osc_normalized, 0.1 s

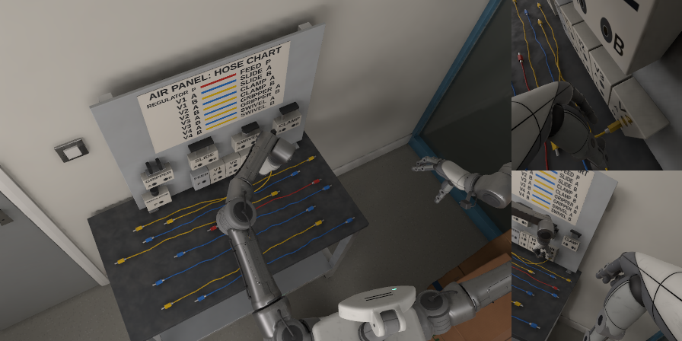R 455 -298 396, 16 24 -96, 94 27 23, 104, tips 9 -10 133, 25 112 135, 6 113 135, -11 113 131. L 794 135 83, 43 -37 -82, 16 -86 48, 13, tips 16 -30 122, 18 -72 124, 7 -47 79, -11 -43 71. Base. Camera -90 383 1598, 49 -11 -87, -17 -98 2

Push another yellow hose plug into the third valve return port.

[0.000, 0.000, 0.000, 0.000, 0.000, 0.000, -1.00, 0.000, 0.000, 0.000, 0.000, 0.000, 0.000, 0.000, 0.000, 0.000, 0.000, 0.000, 0.000, -0.054, -0.038, 0.028, 0.030, -0.019, -0.098, 0.75, 0.000, 0.000, 0.000, 0.000, 0.000, 0.000, 0.000, 0.000, 0.000, 0.000, 0.000, 0.000, 0.000, 0.000, 0.000]
